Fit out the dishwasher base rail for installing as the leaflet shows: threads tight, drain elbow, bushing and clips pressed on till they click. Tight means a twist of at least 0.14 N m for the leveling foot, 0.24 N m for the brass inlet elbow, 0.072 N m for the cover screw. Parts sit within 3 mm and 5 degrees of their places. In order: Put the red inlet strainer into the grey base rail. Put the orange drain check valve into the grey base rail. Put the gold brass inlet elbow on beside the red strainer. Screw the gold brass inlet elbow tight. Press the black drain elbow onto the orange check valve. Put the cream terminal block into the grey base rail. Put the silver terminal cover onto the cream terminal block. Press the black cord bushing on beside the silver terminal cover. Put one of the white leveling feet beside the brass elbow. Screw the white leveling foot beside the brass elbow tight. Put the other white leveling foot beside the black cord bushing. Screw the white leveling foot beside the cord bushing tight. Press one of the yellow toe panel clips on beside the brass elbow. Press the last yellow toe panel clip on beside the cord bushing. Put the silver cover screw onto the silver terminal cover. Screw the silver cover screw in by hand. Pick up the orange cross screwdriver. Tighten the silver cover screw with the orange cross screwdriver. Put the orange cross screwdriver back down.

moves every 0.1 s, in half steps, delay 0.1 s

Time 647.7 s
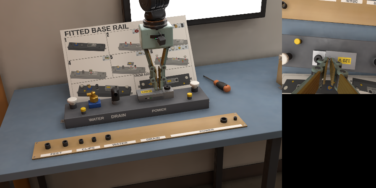C526 R509646562500600500400500497007e556486485

hold
hold
hold
hold
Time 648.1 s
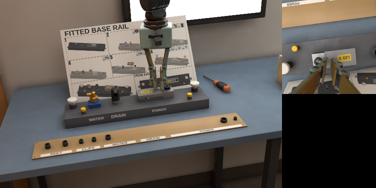C526 R509646562500600500400500510013e556485485

R500500500500494500500
R498500500500466500500
R494500499500436500500
R492498498500420500500
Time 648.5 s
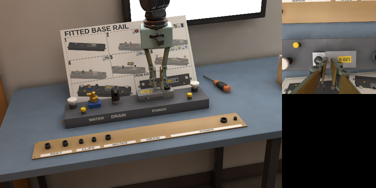C526 R509646562500600500400500493013e556486485

R494498499500418500500
R496498499500420500500
R495500497500422500500
R495502495500422500500
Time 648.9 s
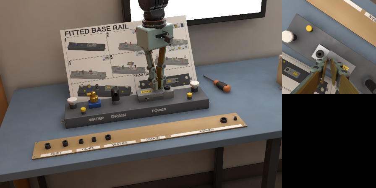C526 R507646561500600500422500438013e555486484

R497500495500422498500
R497500495500424500500
R497500493500424500500
R499500494500422500500
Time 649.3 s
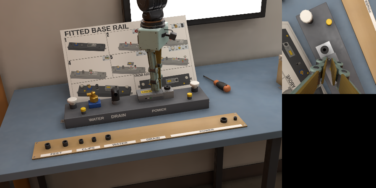C526 R507646560500600500468500405013e554486484

R499500494500422500500
R501500494500422500500
R501500494500424500500
R501500494500424500500
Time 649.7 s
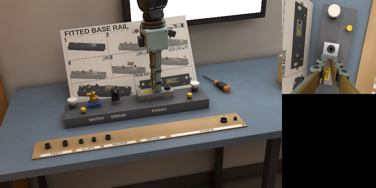C526 R507646559500600500526500403013e554485483

R501500494500422500500
R503500495500422500500
R505500497500422500500
R505500497500424500500
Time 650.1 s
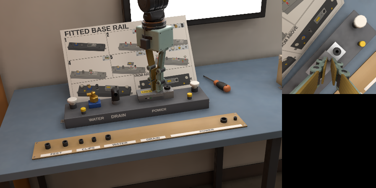C526 R507646558500600501574501433013e555484482

R505500497500422500500
R507500497500420500500
R506500499500420500500
R506500499500420500500
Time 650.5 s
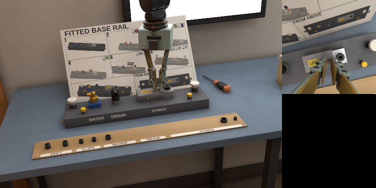C526 R508646557499600500599501486013e555483482

R506500501500424498487
R504500501500452498500
hold
R500500500
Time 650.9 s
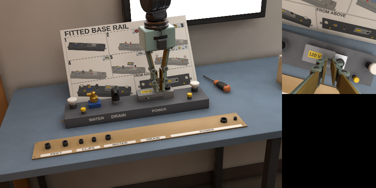C526 R509646557500600500596500530009e556483482

hold
R500500500
hold
hold
R498500500500532502500
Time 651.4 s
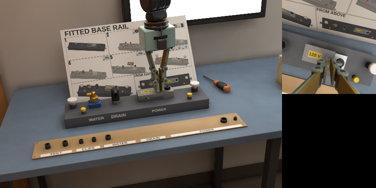C526 R509646557500600500596500529007e556483482

R494500499500564502500
R494500501500578500500
R494500501500578500500
R494500501500580502500
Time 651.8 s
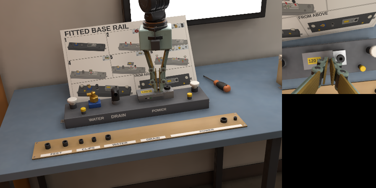C526 R508646557501600501599499485007e555483482

R495500503500580502500
R495500503500578502500
R497500503500578500500
R497500503502578500500
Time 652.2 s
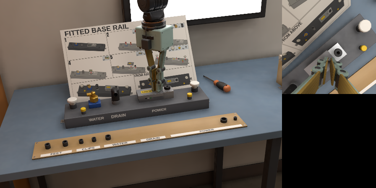C526 R507646558500600500573500432007e555484483

R497500503502580500500
R499500506502580500500
R499500506500578500500
R501500504500578500500
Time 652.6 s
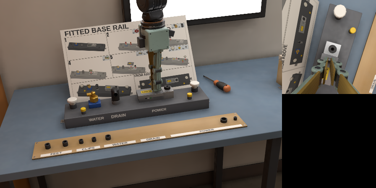C526 R506646559501600500523500403007e554485483

R501500504502578500500
R503500505502578500500
R503500505500580500500
R505500505500580500500
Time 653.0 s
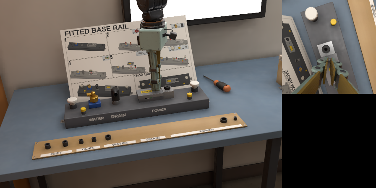C526 R506646560500600500465500406007e554485484

R505500503500578500500
R505500503500578500500
R506500501500580498500
R506500501500580498500
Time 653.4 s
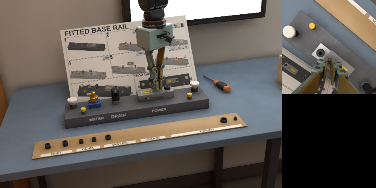C526 R507646562500600500419500441007e555486484

R506500499500578500500
R506500499498578500500
R506500499498574500510
R504500499500546498505
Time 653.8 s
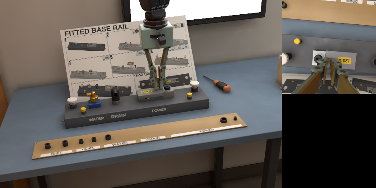C526 R509646562500600500400500496007e556486485

R502500498500516498500
hold
R500502500500494500500
R496500499500466500500
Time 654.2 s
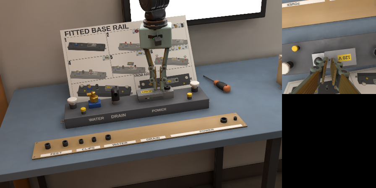C526 R509647562500600500400500510013e556486485

R494498499500434500500
R494500501500420500500
R494500499500418500500
R495500497500420500500
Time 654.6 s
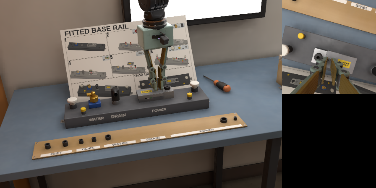C526 R508646562500600500407500464013e555486484

R495500495500422500500
R497498495500422500500
R497500497500422500500
R497500495500422500500
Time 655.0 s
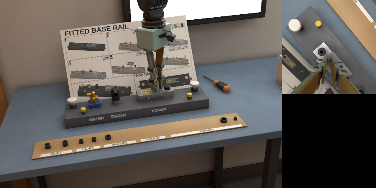C526 R507646561500600500443500418013e555486484

R497500495500422500500
R497500493500422500500
R499500494500424500500
R501500494500424500500
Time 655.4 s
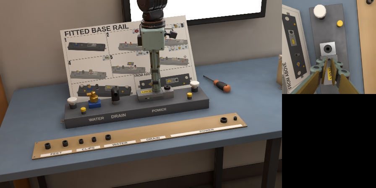C526 R506646560500600500497500400013e554485483

R501500494500422500500
R501502494500422500500
R503500495500424500500
R505498495500424500500
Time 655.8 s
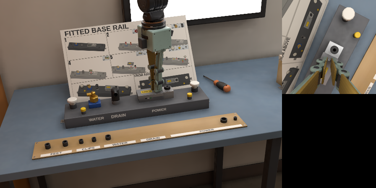C526 R507647558500600500552501415013e554484483

R505500495500422500500
R505500497500422498500
R505500497500422498500
R505500497500422500500
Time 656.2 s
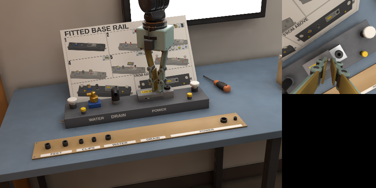C526 R508646558500600501590500457013e555484482

R506502499500420500500
R506500501500418500500
R506500501500424500487
R504500501498452500500
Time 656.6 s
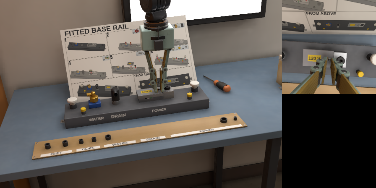C526 R509647557500600501599500516013e556483482

hold
hold
hold
hold
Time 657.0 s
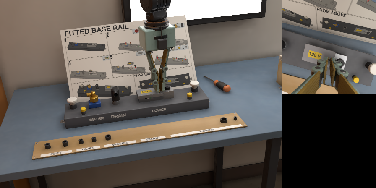C526 R509647557500600500596500530007e556483483

R500500500502506500500
R498500500502532500500
R494500499500562500500
R494500501498576500500
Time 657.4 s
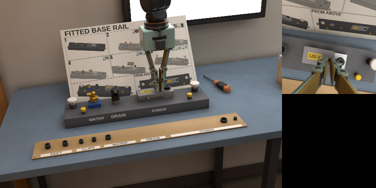C526 R509647557500600501599500514007e556483482

R494500501500578502500
R494500501502578502500
R495500503502580502500
R495500503500580502500
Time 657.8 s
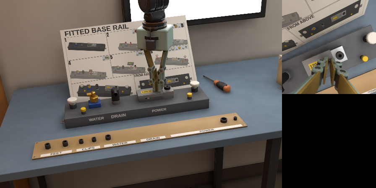C526 R508647557500600501590500456007e555484482

R497500503500578502500
R497500503500578500500
R497500505500578500500
R499500506500580500500
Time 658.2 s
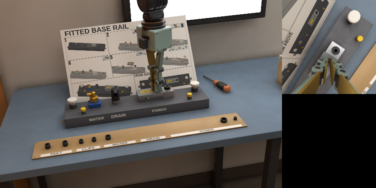C526 R507647558500600500551500414007e554485483

R499500504502580500500
R501500504502578500500
R501500504502578500500
R503500505500580500500
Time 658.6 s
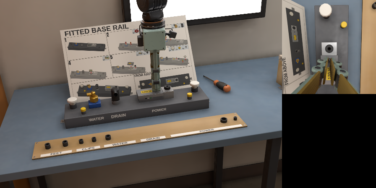C526 R506647560500600500494500400007e554485483

R503500505500580500500
R503500503500578500500
R505500503500578498500
R505500503500578498500
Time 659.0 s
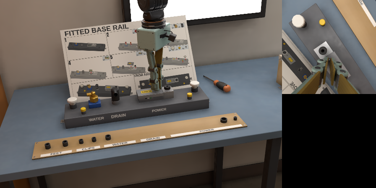C526 R507647561500600500439500420007e555486484

R506500501500580500500
R506500501500580500500
R506500499500578500500
R506500499498578498500
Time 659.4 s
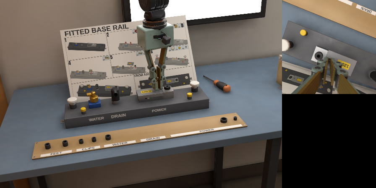C526 R508647562500600500405500468007e555486485

R506500499498574500510
R504500499498546500506
R502500498500516500500
hold
